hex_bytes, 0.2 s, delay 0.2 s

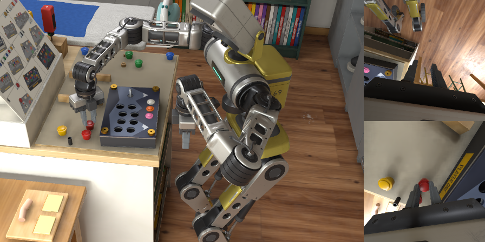R -287 1166 1355, 0 100 0, 82 0 58, 23. L 51 1055 1144, 0 100 0, 2 0 -100, 34. Base. Camera 2071, 2 65 76, 100 -4 0

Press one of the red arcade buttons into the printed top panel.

7C38FA63B800800800E63800800800800800800B05800800800
